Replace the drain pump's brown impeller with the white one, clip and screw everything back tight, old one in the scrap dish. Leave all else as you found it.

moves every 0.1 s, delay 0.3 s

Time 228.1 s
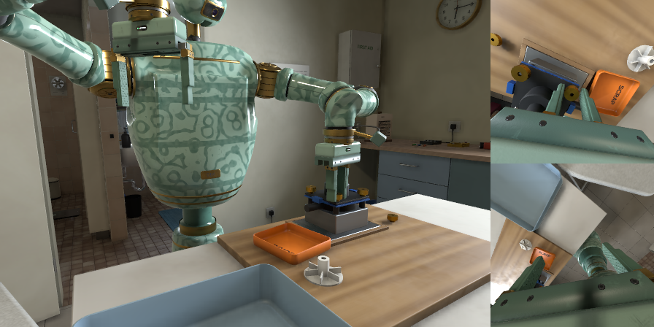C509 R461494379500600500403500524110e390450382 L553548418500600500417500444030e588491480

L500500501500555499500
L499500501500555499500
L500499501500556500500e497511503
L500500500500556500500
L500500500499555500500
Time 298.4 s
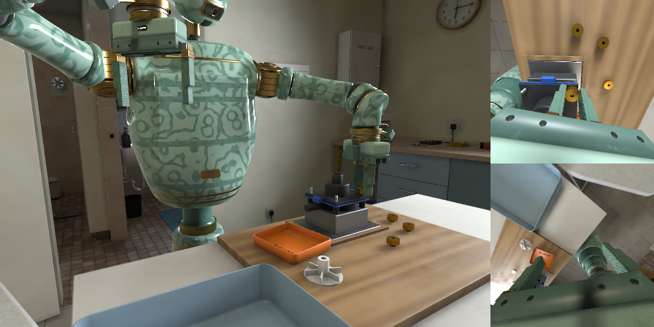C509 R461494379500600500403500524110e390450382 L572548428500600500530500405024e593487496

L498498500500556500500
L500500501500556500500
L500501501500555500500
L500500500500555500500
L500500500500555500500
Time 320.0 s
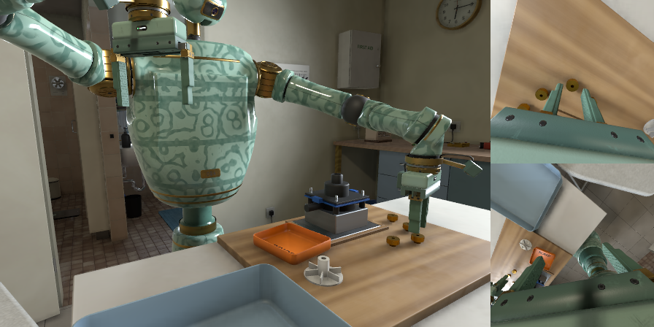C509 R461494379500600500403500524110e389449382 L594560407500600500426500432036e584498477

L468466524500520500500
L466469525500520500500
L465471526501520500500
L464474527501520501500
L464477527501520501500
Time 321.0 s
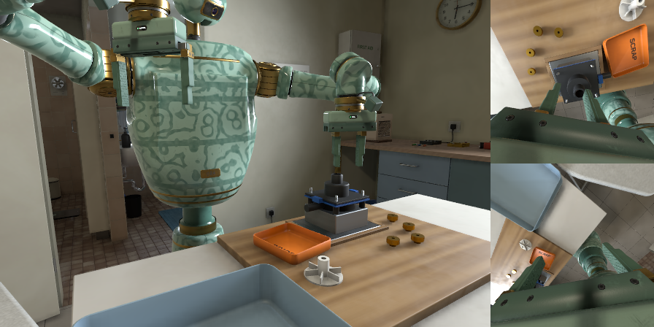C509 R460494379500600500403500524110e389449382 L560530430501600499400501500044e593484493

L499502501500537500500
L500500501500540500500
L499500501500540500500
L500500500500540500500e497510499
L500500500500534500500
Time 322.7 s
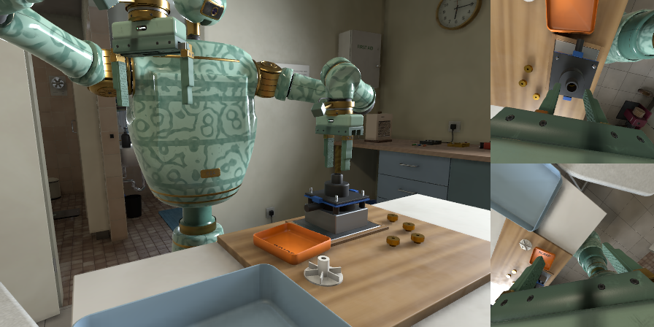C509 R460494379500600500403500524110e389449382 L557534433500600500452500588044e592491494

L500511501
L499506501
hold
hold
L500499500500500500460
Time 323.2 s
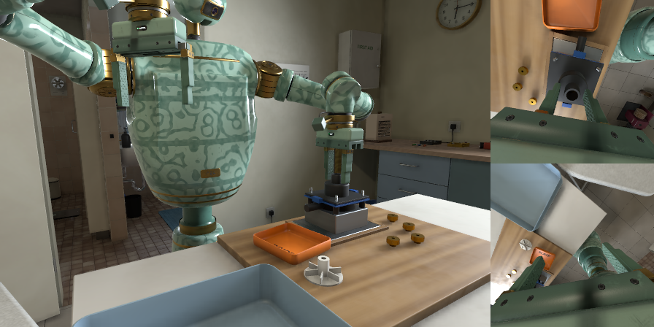C509 R460494379500600500403500524110e389449382 L557541433500600500453500588044e591495495

L500499500500500500460
L500500500500500500460
L500500501500500500490
L500498501500500500490
L500492500500500500490
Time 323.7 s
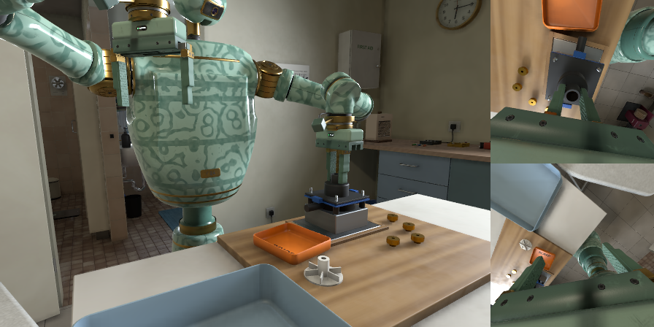C509 R461494379500600500403500524110e389449382 L557541433500600500453500588027e591495495

L500485500
L500478500
L499475499
L499475491
L499477481
L499482466e491495468
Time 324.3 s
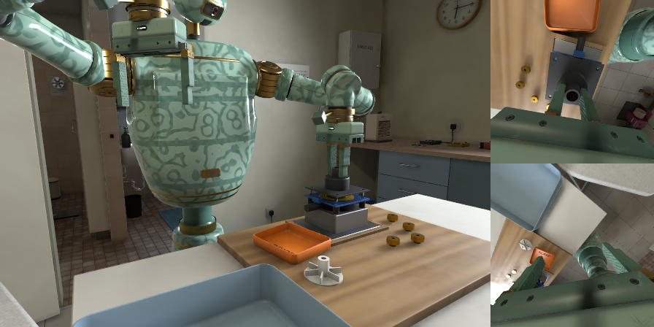C509 R461494379500600500403500524110e389449382 L557536433500600500452500588027e592492495

L499489455e486500461
L499497450e481504458
L499505450
L499515452
L499525455
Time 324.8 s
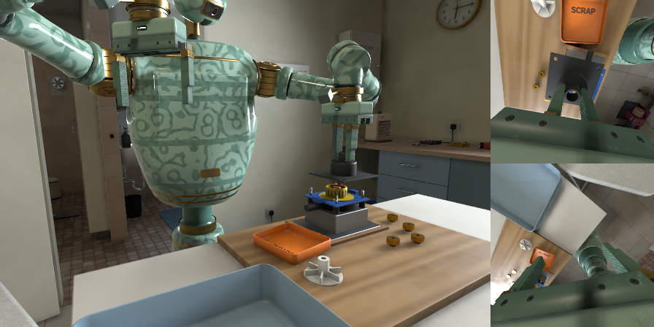C509 R460494379500600500403500524110e389449382 L557526419499600501452499588027e589487481

L499535462
L499542469
L499548479500500500500
L499550486
L499544493
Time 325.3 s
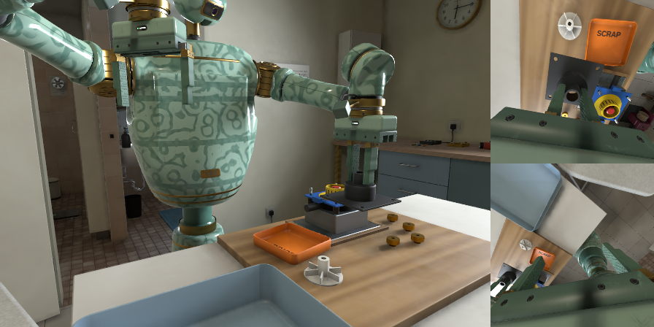C509 R460494379500600500403500524110e390449382 L558535395500600500453499588027e576494462

L500535497
L500524500
L500514501
L500506501
hold
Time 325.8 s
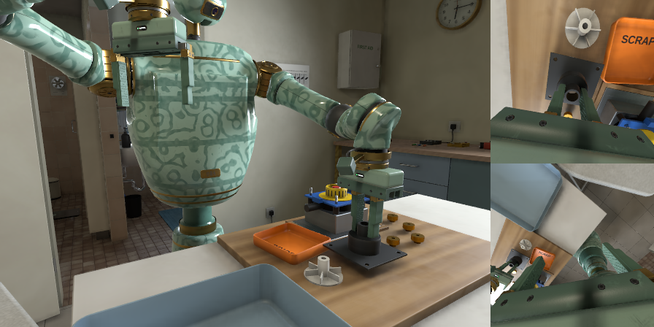C509 R461494379500600500403500524110e389449382 L558557387500600500453499588027e567506458

L500503501
hold
hold
hold
hold
L500500500500500500500
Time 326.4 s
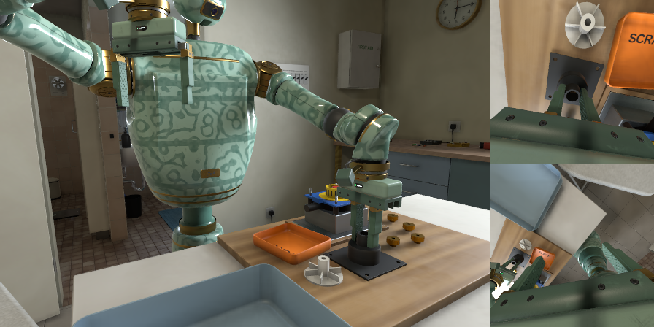C509 R460494380500600500403500524110e389449382 L558561387500600499453501588027e566507459

hold
hold
hold
L500500501500500500517
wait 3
L500499500
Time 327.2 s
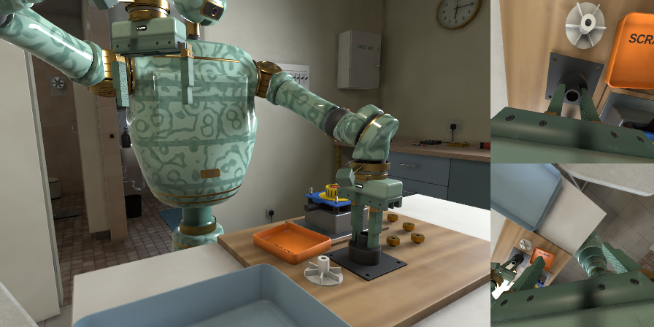C509 R460494379500600500403500524110e389449382 L558561387500600499453501588027e566507459

L500494500
L500487501501500500500
L500478502
L500471504500500500522
L500468515
L500469530
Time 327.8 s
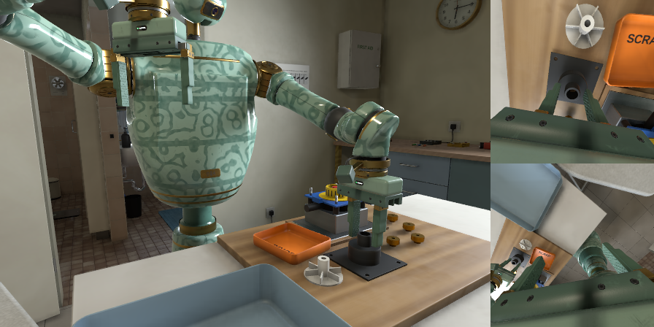C509 R460494379500600500403500524110e389449382 L558558387500600500453500588044e567506459

L501473543
L501478549
L501483552500500500500
L500486553
L500492553
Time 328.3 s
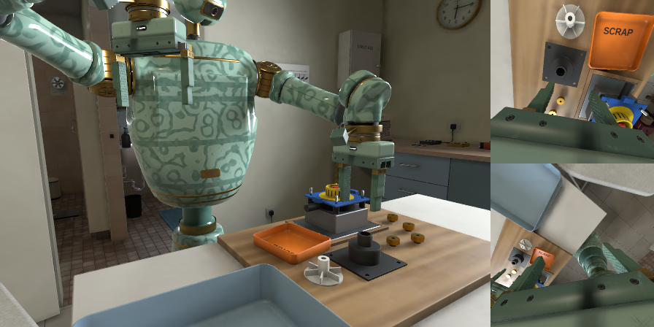C509 R460494379500600500403500524110e389449382 L558543398500600499453501588066e577500467

L500496552
L500502541
L500506524
L499507511
L500504504
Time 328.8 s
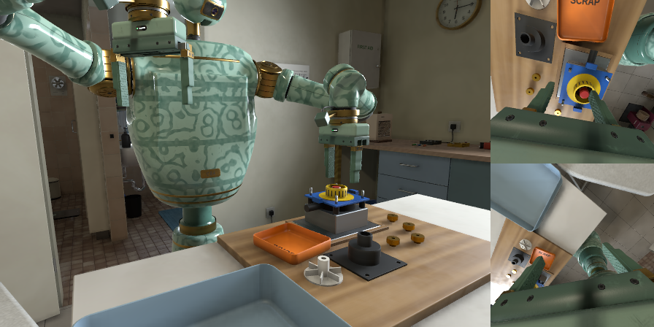C509 R460494379500600500403500524110e389449382 L557538426501600499453501588066e590495489

L500501502
hold
hold
hold
L499500500
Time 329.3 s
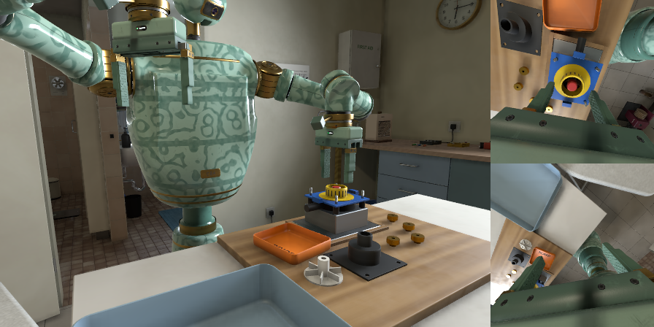C509 R460494379500600500403500524110e389449382 L557540433500600500452500588066e591495495

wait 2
L500505500
L501511500
L501516501
L500517501
L500514500e496512503
L500510500
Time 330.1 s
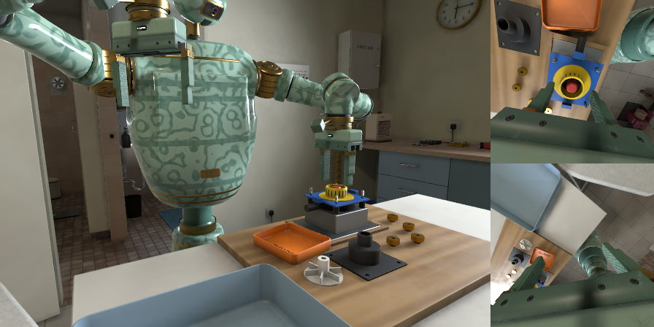C509 R460494379500600500403500524110e389449382 L557542433500600500453500588066e591496495

L500506501
hold
hold
L500499500500500500477
hold
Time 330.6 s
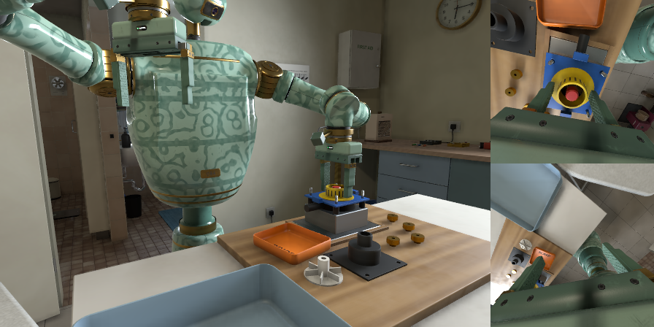C509 R460494379500600500403500524110e389449382 L557549433500600500453500588066e589501496

hold
hold
L500498500
L500492500
L500485500500500500490
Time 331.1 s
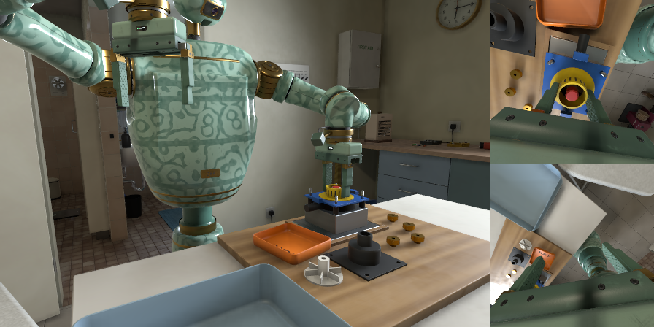C509 R460494379500600500403500524110e389449382 L557549433500600500453500588051e589501497

L500479501
L502475502
L511475509
L521478518
L531488528
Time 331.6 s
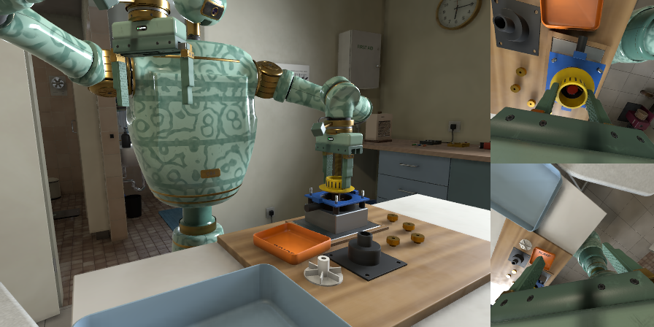C509 R460494379500600500403500524110e389449382 L557542433500600500453500588051e590498496

L537498533
L540509534
L538518532500500499500
L533528529
L529536525
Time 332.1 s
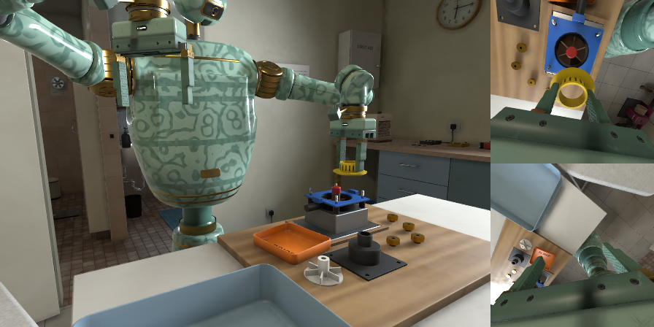C509 R461494379500600500403500524110e389449382 L570536445499600500452500588051e594489511

L522542519
L516545514
L508541509
L503534505
L500522501
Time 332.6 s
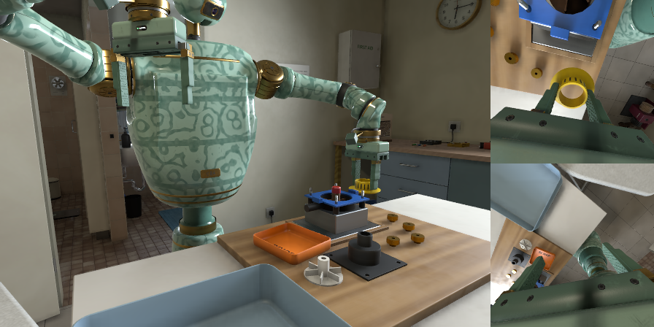C509 R460494379500600500403500524110e389449382 L585554459500600500452500588051e592484528

L499513500
L500506500
hold
L499500500
hold
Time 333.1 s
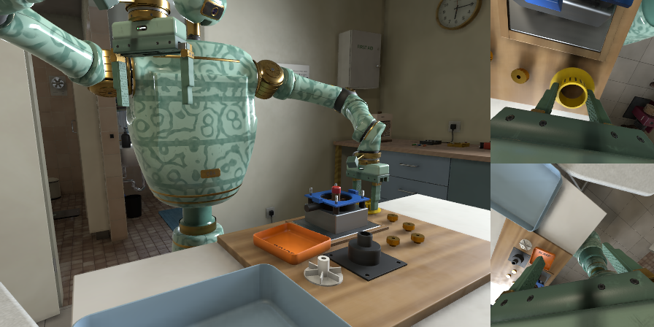C509 R461494379500600500403500524110e389449382 L587567460500600499452500588051e592488528

hold
hold
hold
L500500500500500500515
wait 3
L500495501
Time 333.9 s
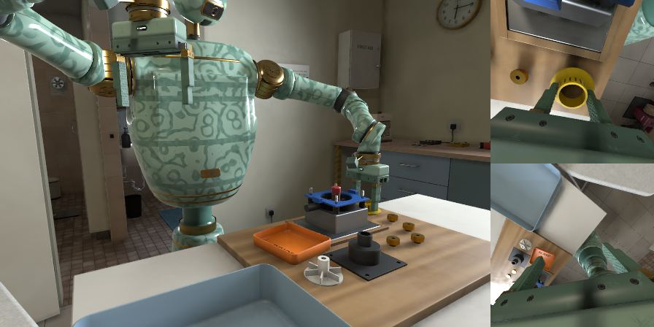C509 R461494379500600500403500524110e389449382 L587568460500600500452500588066e591489528

L500487501
L499477499
L498467498
L493460494
L485457487
L476460479501500500469
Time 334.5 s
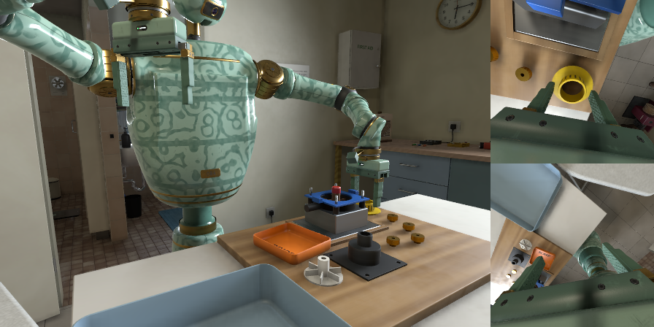C509 R461494379500600500403500524110e389449382 L587564460500600499452500588066e592486529

L469467473
L464476470
L460482467500500501500
L460490467
L461496468
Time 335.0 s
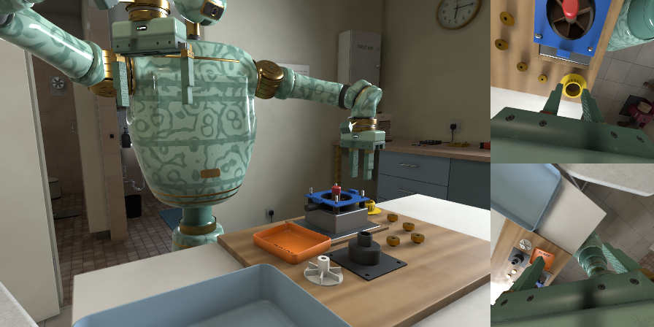C509 R460494379500600500403500524110e389449382 L578542452500600500452500588035e593486522

L468502474
L480506485
L490507493
hold
L499501499
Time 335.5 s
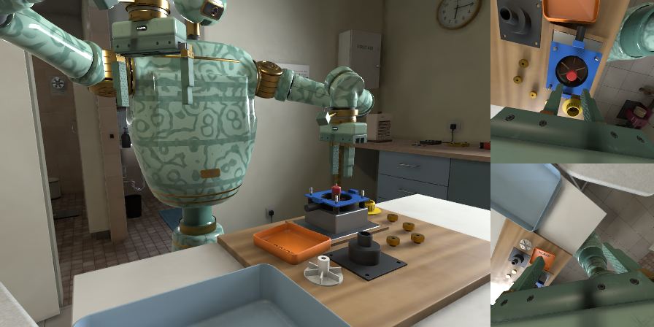C509 R460494379500600500403500524110e390449382 L559538435500600501452500588035e592494498

hold
hold
hold
hold
hold
hold
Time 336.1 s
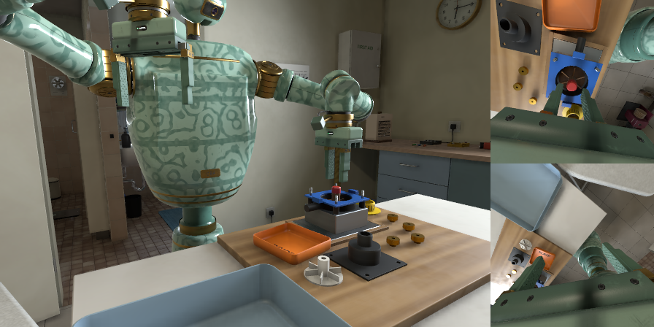C509 R460494379500600500403500524110e389449382 L556540433500600500452500588035e591496495

L500504501
L501510501
L501513500
L500514500
L500513500
L500509501
L499505501
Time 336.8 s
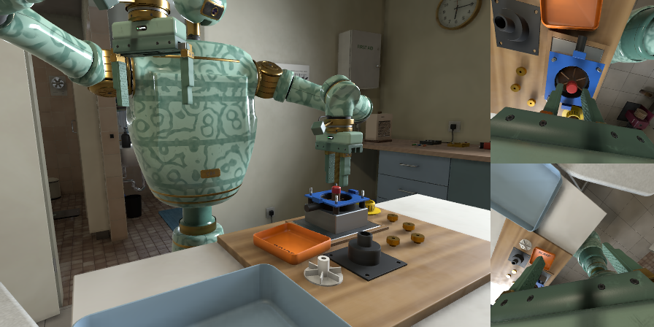C509 R460494379500600500403500524110e389449382 L557543433500600500453500588035e590498496

hold
hold
L500499500500500500465
hold
hold
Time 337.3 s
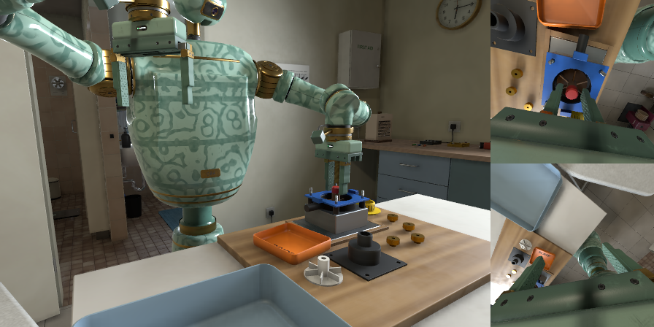C509 R460494379500600500403500524110e389449382 L557548433500600500453500588035e589500496

hold
L500499501
L500496501
L500492501
hold
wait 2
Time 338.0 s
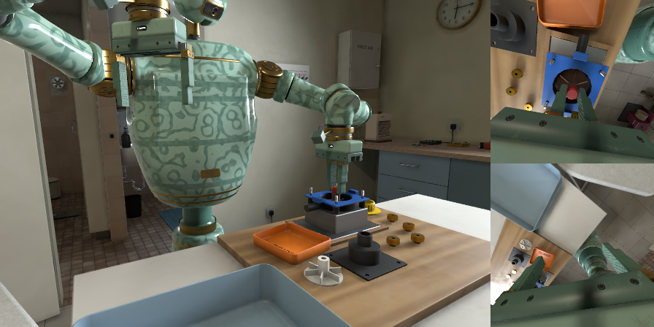C509 R461494379500600500403500524110e389449382 L557548433500600500453500588021e589500496

hold
L500492500
L502484500
L514482496
L527486493
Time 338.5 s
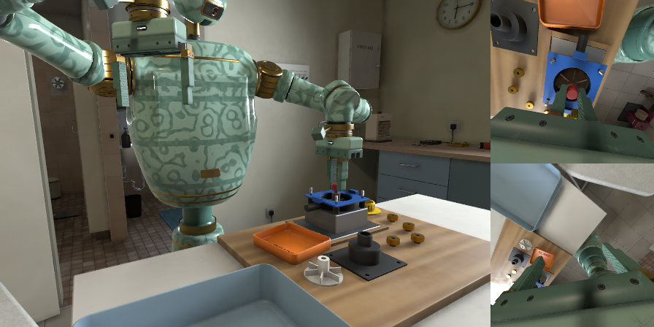C509 R461494379500600500403500524110e389449382 L557546433500600500453500588021e590499496

L540494490e502498506
L547502488
L549510487
L549514487
L548518488
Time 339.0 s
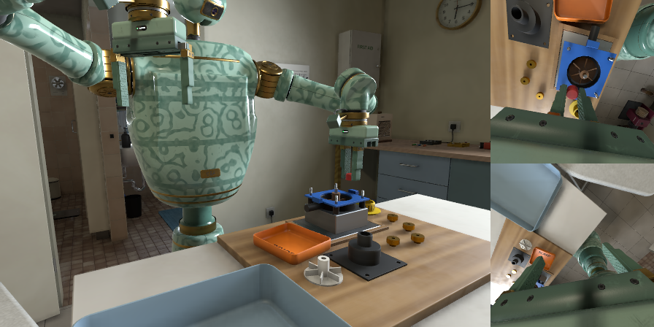C509 R460494379500600500403500524110e389449382 L567539430499600500452500588021e591495497

L547520488
L545524488
L543528489500500499500
L539533490
L534536491
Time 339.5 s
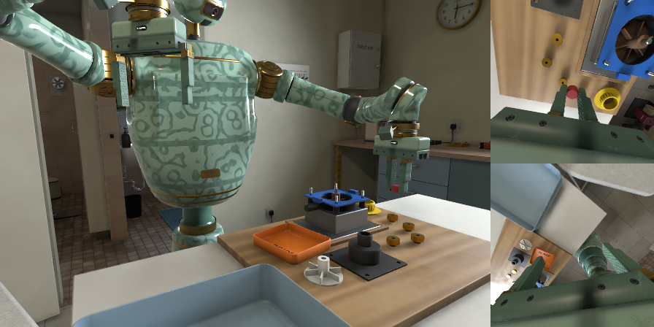C509 R460494379500600500403500524110e389449382 L593546424499600500452499588021e590498495

L524536495
L513531497
L505522499500500499500
L501514500
L500507500
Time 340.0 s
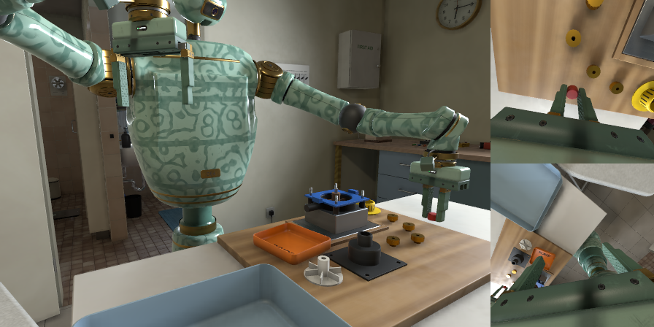C509 R461494379500600500403500524110e389449382 L613563419499600500452500588021e585504486

L499503500
hold
hold
hold
hold
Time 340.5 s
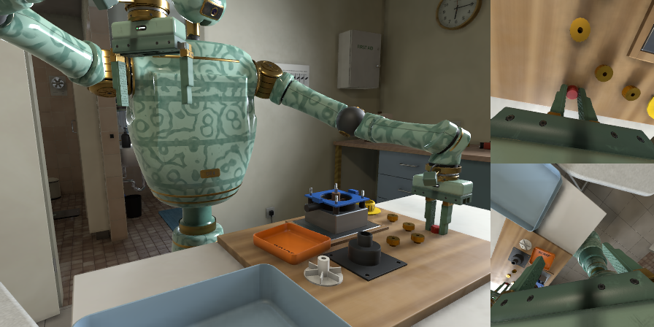C509 R460494380500600500403500524110e389449382 L614569419500600500452500588021e583506484

hold
L500500500
hold
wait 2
L500500500500500500514
hold
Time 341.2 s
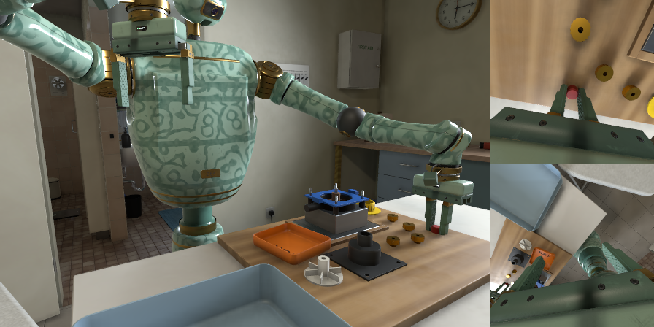C509 R460494379500600500403500524110e389449382 L615569419500600500452500588021e583506484

hold
L499495500
L499487500
L496475501
L490465503
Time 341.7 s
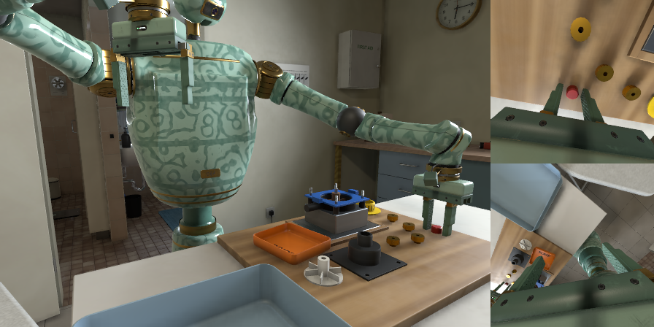C509 R460494379500600500403500524110e389449382 L615569419500600500452500588035e583506483

L479461506
L467462509500500500500
L459468511500500500500
L453471513500500500500
L451476514
